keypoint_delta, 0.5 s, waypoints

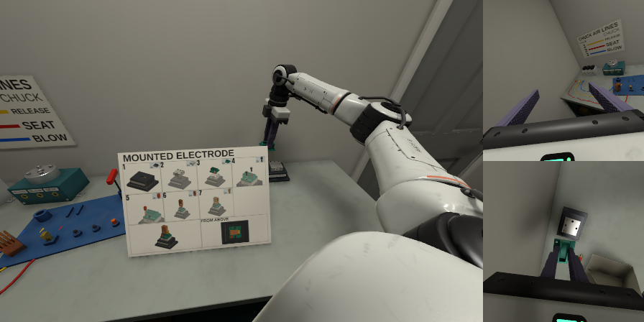R 110 318 604, -11 99 8, 23 11 -97, 23. L -585 33 -173, -78 26 56, 62 34 71, 128. Base. Head -42 34. Camera 1375, 0 56 83, 100 0 0

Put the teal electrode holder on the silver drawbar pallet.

R535567515534507459518498502 L500500500 B500500500 E500500
